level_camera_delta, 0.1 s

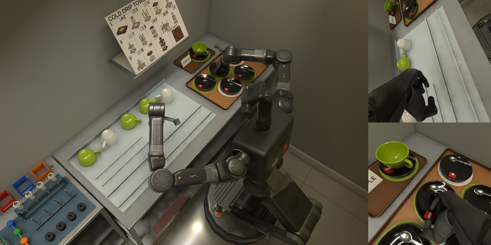R 213 1249 1312, -52 84 -17, 43 43 79, 14, tips 17 27 107, 17 67 108, 6 43 74, -10 41 66, -22 39 60. L -144 1128 726, -32 87 -37, -21 -44 -87, 13, tips 17 -27 107, 17 -67 108, 6 -43 74, -10 -40 66, -21 -39 60. Base. Camera 1284, 0 81 58, 100 0 0

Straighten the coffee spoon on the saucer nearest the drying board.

R501471500500500499499t500502500i500498500m500500499r500500499l500500500 L500499500500500500499t500500499i500500500m499500500r500500500l500500500
